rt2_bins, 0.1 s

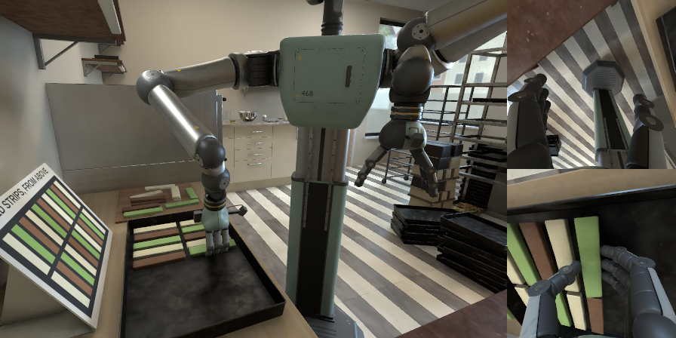R 355 -287 29, -17 -13 -98, 77 60 -21, 28, tips 0 -24 144, 23 22 147, 0 22 147, -23 22 146. L 360 174 276, 0 0 -100, 0 -100 0, 126, tips 0 76 145, 23 -74 147, 0 -74 147, -23 -74 147. Base. Camera 1014 14 472, -93 -25 -27, -27 96 2

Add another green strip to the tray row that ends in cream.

0 129 128 128 128 128 128 195 128 128 128 128 128 128 128 128 128 128 128 128 128 128 128 128 128 128 0 128 128 128 128 128 128 128 128 128 128 128 128 128 128 128
